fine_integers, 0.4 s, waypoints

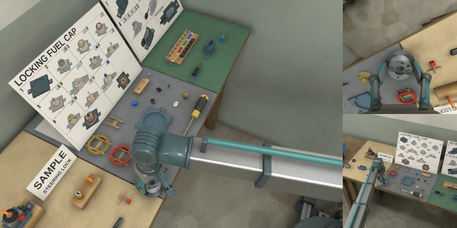R 796 -163 26, 0 0 -100, 79 62 0, 64. Base. Camera 748 157 828, -2 -58 -81, -100 2 1
79556,-16308,2644,-13766,-28234,50,6376,0,0,0

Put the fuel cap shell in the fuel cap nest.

79556,-16308,2511,-13625,-28257,40,4472,27,65,-4
